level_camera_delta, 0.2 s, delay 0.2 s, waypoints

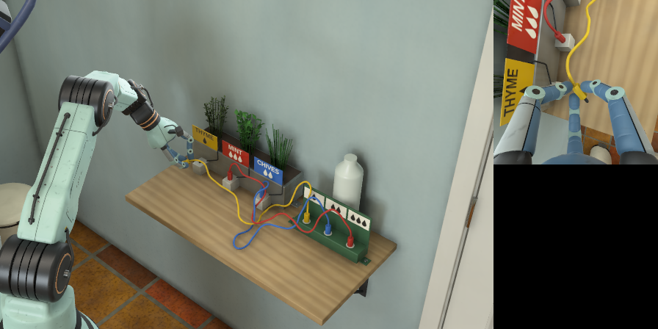R -180 1199 1560, 56 83 -1, -76 51 -40, 13, tips 0 -14 145, 14 10 147, -12 4 144. Base. Camera 1290, 0 62 79, 100 0 0

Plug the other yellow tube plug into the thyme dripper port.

R511499532515461438488t500506497i489492494m507500498 B500500500
